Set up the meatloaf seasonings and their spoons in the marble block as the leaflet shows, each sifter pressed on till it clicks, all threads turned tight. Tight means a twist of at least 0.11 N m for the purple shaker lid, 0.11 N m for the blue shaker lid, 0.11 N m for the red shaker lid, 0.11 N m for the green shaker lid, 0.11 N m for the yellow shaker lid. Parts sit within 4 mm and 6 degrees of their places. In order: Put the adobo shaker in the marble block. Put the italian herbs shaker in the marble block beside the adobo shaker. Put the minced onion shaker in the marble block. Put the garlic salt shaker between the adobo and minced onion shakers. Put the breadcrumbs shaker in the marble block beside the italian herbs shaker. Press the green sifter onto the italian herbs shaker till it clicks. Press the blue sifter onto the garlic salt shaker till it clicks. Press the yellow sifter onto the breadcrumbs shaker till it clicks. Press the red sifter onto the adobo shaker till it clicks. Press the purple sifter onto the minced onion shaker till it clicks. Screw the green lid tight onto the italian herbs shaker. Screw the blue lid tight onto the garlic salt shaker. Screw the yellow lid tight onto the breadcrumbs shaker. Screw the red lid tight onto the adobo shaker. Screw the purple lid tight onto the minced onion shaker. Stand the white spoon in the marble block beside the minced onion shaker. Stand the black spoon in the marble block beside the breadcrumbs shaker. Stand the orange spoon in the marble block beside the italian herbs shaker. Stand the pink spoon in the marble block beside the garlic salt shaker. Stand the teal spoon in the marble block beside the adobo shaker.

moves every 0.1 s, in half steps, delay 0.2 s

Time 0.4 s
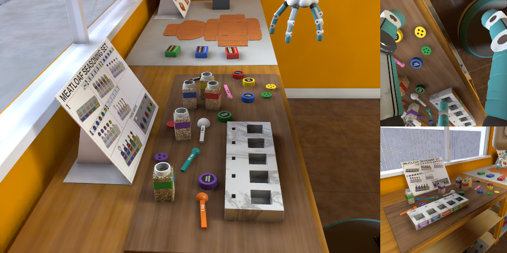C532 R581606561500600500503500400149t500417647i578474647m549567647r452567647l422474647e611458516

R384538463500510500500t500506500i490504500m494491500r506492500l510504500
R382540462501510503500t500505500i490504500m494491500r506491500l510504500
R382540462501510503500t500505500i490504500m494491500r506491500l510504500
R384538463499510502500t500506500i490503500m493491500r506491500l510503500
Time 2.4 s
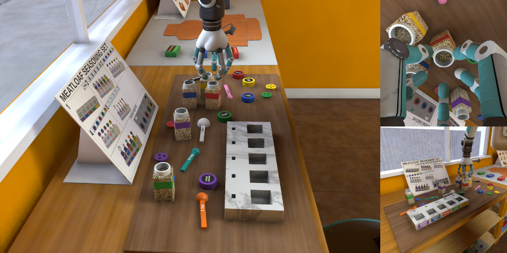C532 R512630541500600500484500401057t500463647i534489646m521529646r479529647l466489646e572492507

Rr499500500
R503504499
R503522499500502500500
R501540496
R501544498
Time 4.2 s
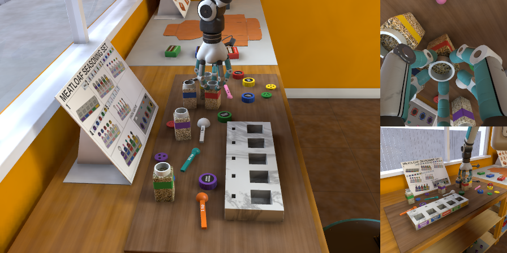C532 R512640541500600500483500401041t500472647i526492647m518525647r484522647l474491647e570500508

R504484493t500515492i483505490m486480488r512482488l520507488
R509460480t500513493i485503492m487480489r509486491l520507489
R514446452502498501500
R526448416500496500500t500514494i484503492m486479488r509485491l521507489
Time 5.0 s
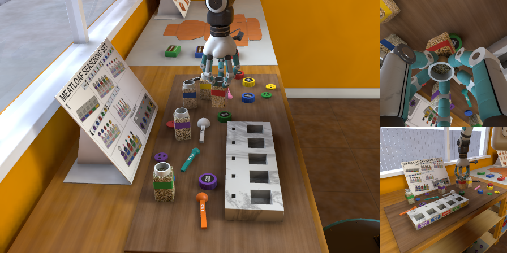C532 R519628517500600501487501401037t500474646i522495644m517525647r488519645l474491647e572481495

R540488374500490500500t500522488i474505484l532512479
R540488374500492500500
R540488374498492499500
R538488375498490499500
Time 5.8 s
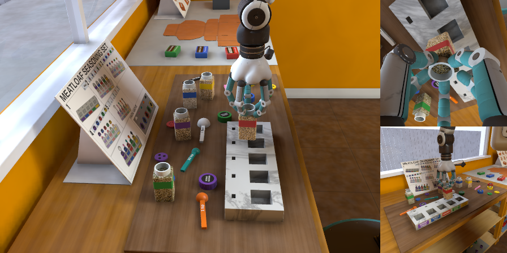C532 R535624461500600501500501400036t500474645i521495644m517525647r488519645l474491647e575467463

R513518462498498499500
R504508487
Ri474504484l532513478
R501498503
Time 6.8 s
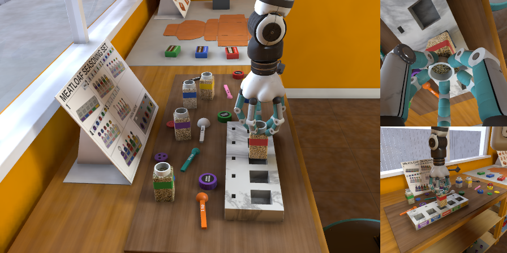C532 R538628451500600500502500400036t500474645i521495644m517525647r488519645l474491647e574470456

hold
hold
R506504500495496503500
R508510501492492506500
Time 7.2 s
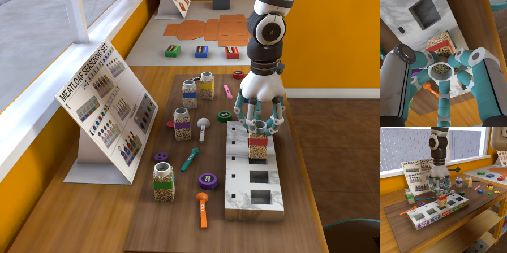C532 R538628451500600500502500400036t500474645i521494644m517524647r488519645l474491647e574470456

R508516503494492506500
R505520504
R503524503
R501524503
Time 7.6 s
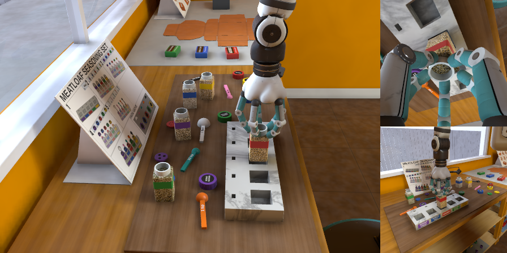C532 R539631451497600496507496400036t500474645i521494644m517524647r488519645l474491647e572472458

R501522503
R501520503
R504512501m479470477r514477483l532513478
hold
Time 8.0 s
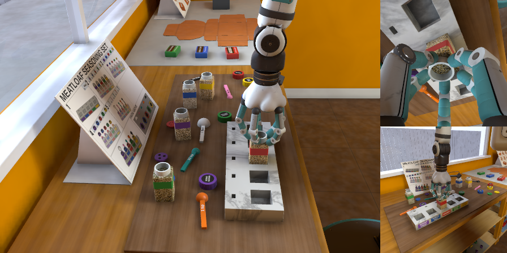C532 R538636451497600496507496400036t500474646i521494644m517524647r488519645l474491647e569476457

hold
Rt500516492i480503489m483476484r511482488l525510485
Rt500506498i493501497m494491496r504493497l509504496
Rt500499500i500500501m501500500r500501500l499500500
Ri501500500m501501500
Rt500499500r500500499
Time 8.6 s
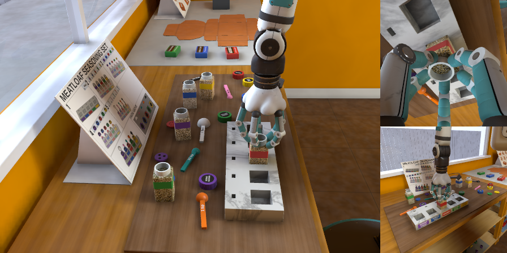C532 R539637451497600496507496400038t500472646i522494645m517524647r487520646l473491647e569477457

Ri501499500m501502500r500500499l499500500
Rt500498500i503499500m502503500r499502500l497499500
R501500503t500493500i509496501m504505500r494508501l492497500
Rt500490500i513495502r492509501l493498500
Rt500494501i515494503
Ri514494503
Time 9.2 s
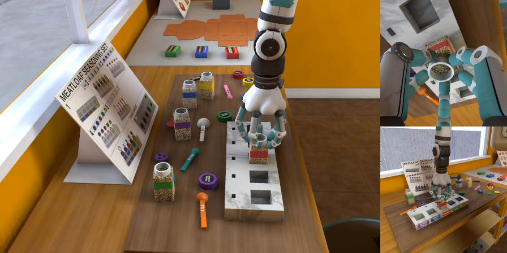C532 R539637451497600496507496400049t500467646i526493644m520528647r484525646l468489647e569477457

Ri505498501
R502494501i499500500
R498474499i496501500
R489454496500498500500i497501500
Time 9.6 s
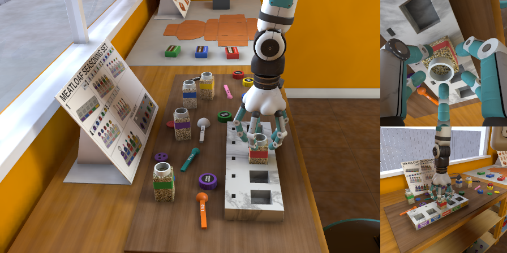C532 R539637451497600496507496400058t500463647i539487647m522530647r479530646l465488647e569477457

R462442487500494500500
R434442476500492500500
R410458466501490498500
R397478461503488497500
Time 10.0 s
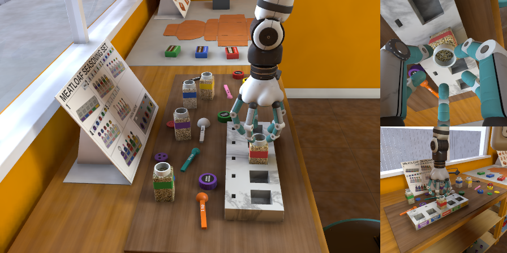C532 R533627449496600496510496401058t500463647i536488647m522530647r479530646l465488647e573470456

R391494459503486499500
R389500459503486499500
R391504459503486499500
R393506460502486501500
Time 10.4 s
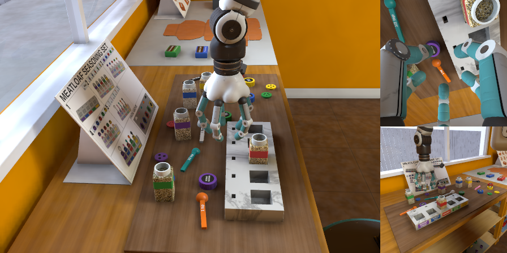C532 R509624440499600497519498402058t500463647i535488647m522530647r479530646l465488647e568480452

R397508461502488501500
R406512464502490501500
R430520475501492503500
R454524485499496502500
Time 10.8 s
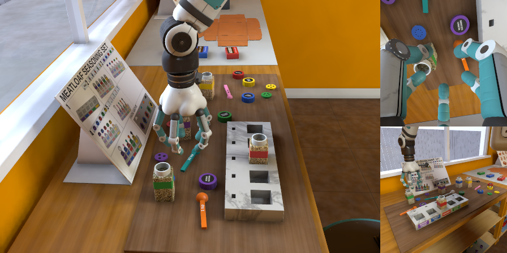C532 R486626431501600500529500404058t500463647i535488647m522530647r479530646l464488647e561499448

R477516492499498502500
R494504500
hold
hold
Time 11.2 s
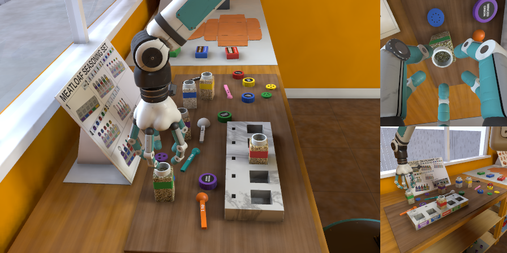C532 R477630428501600500532500405058t500463647i535488647m522530647r479530646l464488647e559509447

R502520501
R501542503
R501546503
R501534503
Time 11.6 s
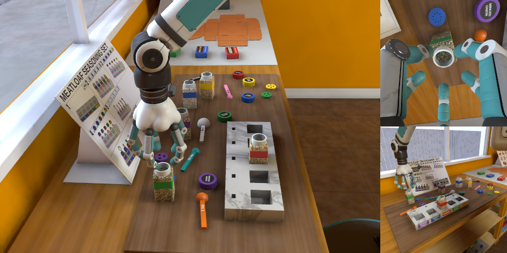C532 R477633428500600500532500405058t500463647i535488647m522530647r479530646l464488647e558513446

R504520501
hold
hold
hold
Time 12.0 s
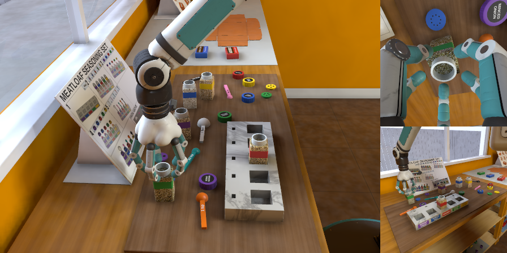C532 R477640428500600500532500405058t500463647i535488647m522530647r479530646l464488647e558518446

hold
Rt500503500i498501500m498498500r500499501l502501500
Rt500506500i495502500m496495500r502496501l506502500
Rt500509500i492503500m495492500r504493500l509503500
Ri490503500m497495500r506491500l510503500
Rt500506500i495502500m496495500r504495500l506502500
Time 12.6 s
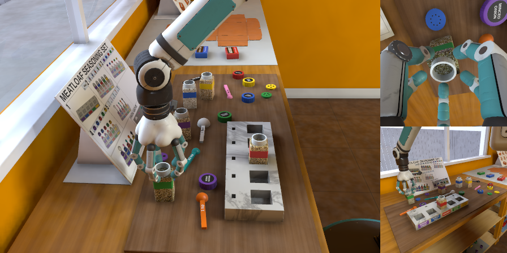C532 R477640428500600500532500405049t500468647i531490647m519526647r480527647l469490647e558518446

Rt500505500i495502500m496495500r504496500l505501500
Rt500506497i492502496m494493496r504495496l508503496
Rt500511494i483504492m489486491r509488492l518505491
R503494503t500512493i481505490m488485490r510486491l519506490
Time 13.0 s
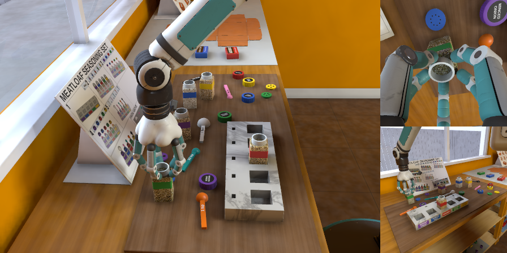C532 R477640428500600500532500405038t500474647i527492647m517522648r484522647l473491648e558517446

R506470506i483504491m489487491r510487492
R513446511t500513494i479503489m490489492r509485491l521505489
R534428524t500514493i478503489m490489492r509484491l523506488
R557424538500502500500
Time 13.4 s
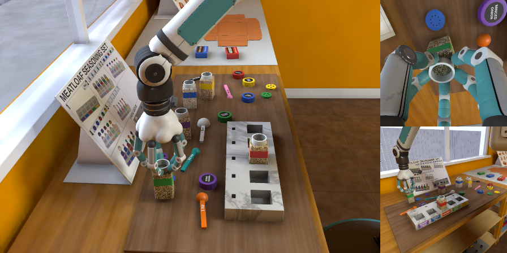C532 R478634429500600500532500405031t500475646i526495646m514517644r487521645l474493647e559511447

R575432553500504500500t500515492i477502488m490489492r509483490l524506487
R589446562498504499500
R600456567i478501488r508483490l524505487
R604462573501504498500
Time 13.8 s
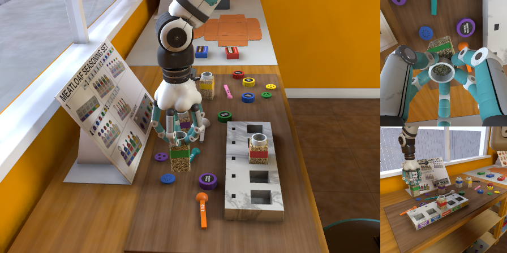C532 R493620439499600500529500404031t500475646i526496646m514516644r487520645l474493647e565485452

R606466574501504498500
R607468572501504498500i477500488
R606476574501504498500
R606488574501504498500
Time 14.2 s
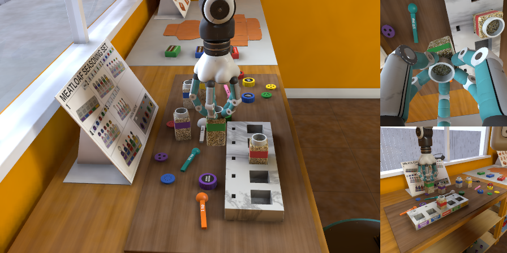C532 R517613454499600499527500404031t500475646i526496646m514516644r487520645l474492647e576467460

R594520565501504498500
R578556551t500516492i476499488m490489493
R550570534501502498500
R522566516
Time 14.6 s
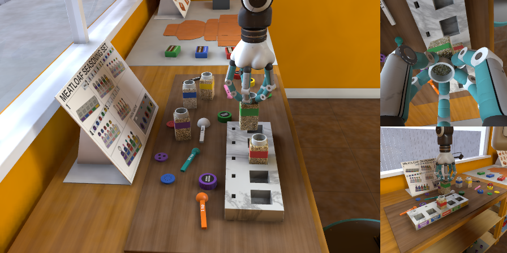C532 R537618468500600499524500403031t500475646i526496646m514516644r487520645l474492647e579462468

R509542505502502501500t500516491m491490493r507483490l525505486
R504514501
Ri476498488m491491494r507483491l524505487
Rt500517491l525505486
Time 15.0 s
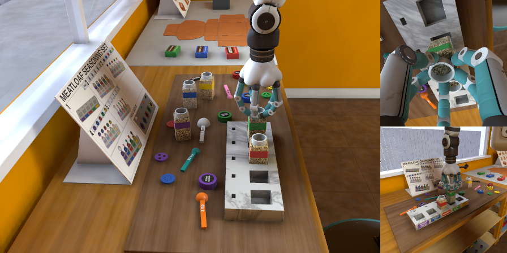C532 R540628470500600500523500403031t500475646i526496646m514516644r487519645l474492647e574469469

Ri475498487m490490493l526505486
R502506501500502500500
R504520501502506501500
R504526501501506503500
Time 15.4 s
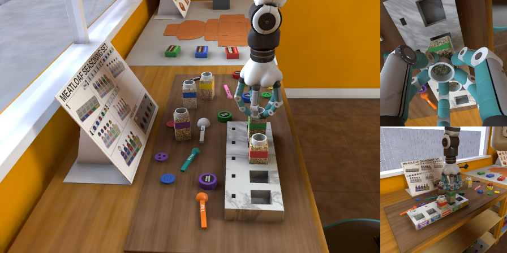C532 R540628470500600500522500403031t500475646i526496646m514516644r487519645l474492647e573469469

R504528501
R504528501500502500500m491491494
R502526501
R502516501
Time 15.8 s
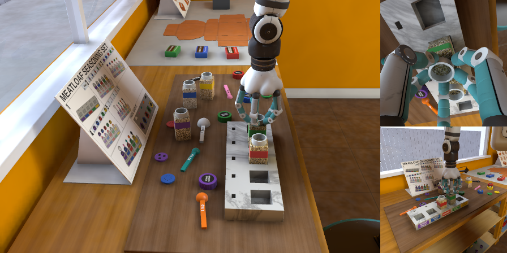C532 R540635470499600501519501402031t500475646i526496646m514516644r487519645l474492647e570475469

R502506501t500518490i475497487r507483491l526505485
hold
hold
Rt500512495i483501492m494495497r504489495l518503492
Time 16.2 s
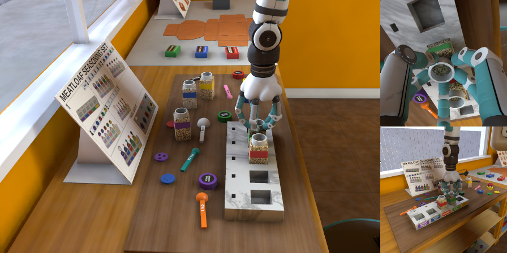C532 R540637470499600501519501402031t500475646i526496646m514516644r487519645l474492647e568477468

Rt500503499i496499499m499499500r501497499l504501499
Rt500499500i501500500m501500500r500501500l499500500
hold
Rt500500499i501499500m500501500r499500500l499500500
Rt500500499i502499500r499500500l499500500
Rt500497500i504499500m502503500r497503500l496499500
Rt500492500i507496500m506510500r493508500l493497499
Rt500490500i507495500m506511501r491511501
Rt500494501m505510502r494507502
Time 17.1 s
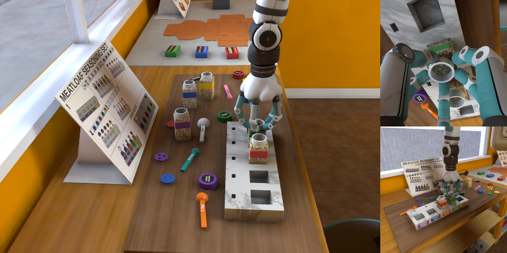C532 R540637470499600501519501402038t500471646i529495646m516518645r485522645l470491647e568477468

Ri503497500m503507501l498499500
Rm501503501
R499492504r501499500
R491472508
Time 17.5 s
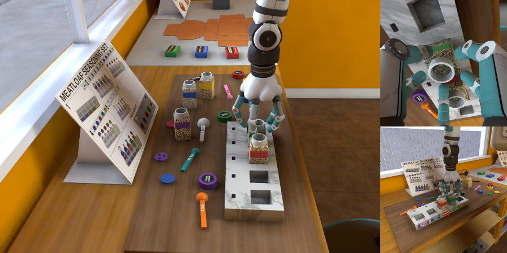C532 R540637470499600501519501402058t500463647i535490646m522530646r478531647l465489646e568477468

R474456514
R442454529500502500500
R414462543498504499500
R397474550498504499500
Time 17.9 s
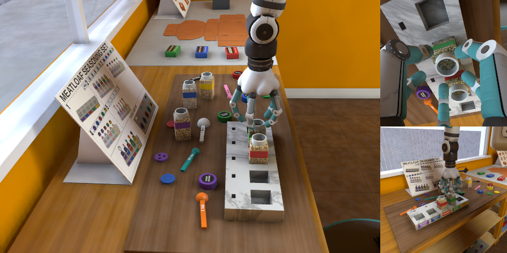C532 R536631472499600501519501402058t500463647i535489646m522530646r478530647l465489646e571472470

R391486554500504500500
R389490554500506500500
R390494552500506500500
R394500551499506502500
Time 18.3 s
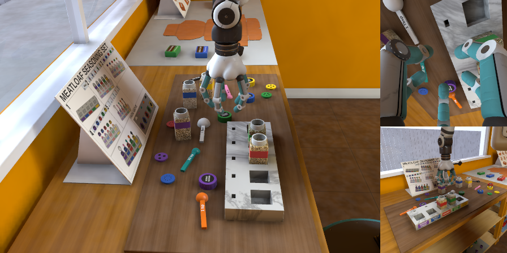C532 R512626483500600500516500401058t500463647i535489646m522530646r479530647l465489646e567480477

R407508545499504502500
R432518534
R457520521499502502500
R482512509
